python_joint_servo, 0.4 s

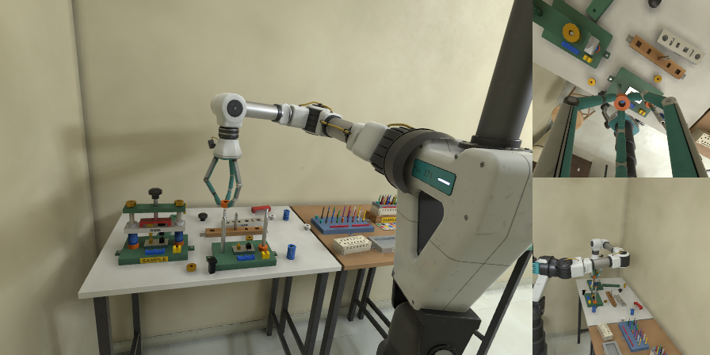R joints 110 69 -103 103 -83 93 12, 472 -331 200, 0 -1 -100, -93 -37 0, 24, tips 0 -16 199, 16 10 199, -18 11 199. Torso joints 360. Base. Camera 321 417 515, 4 -96 -28, -99 -7 10
arm.servo_j([1.920, 1.199, -1.794, 1.799, -1.456, 1.619, 0.209])
arm.gripper.move(0.024)
arm.move_thumb(0.000, -0.016, 0.199)
arm.move_index(0.016, 0.010, 0.199)
arm.move_middle(-0.018, 0.011, 0.199)
torso.move(0.360)
base.move(0.000, 0.000, 0.000)

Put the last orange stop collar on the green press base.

arm.servo_j([1.863, 1.191, -1.804, 1.821, -1.482, 1.558, 0.244])
arm.gripper.move(0.009)
arm.move_thumb(0.000, -0.004, 0.195)
arm.move_index(0.000, 0.002, 0.193)
arm.move_middle(0.001, 0.001, 0.192)
